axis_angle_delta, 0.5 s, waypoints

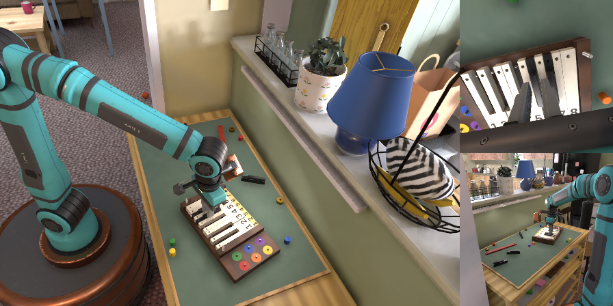R 601 45 74, -1 0 -100, -81 58 0, 16. Camera 805 -502 863, -19 70 -68, 95 31 5

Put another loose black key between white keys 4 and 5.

position: -10.9 16.9 3.0; rotation: 0.01 0.00 1.00 26.4; gripper: 2.1
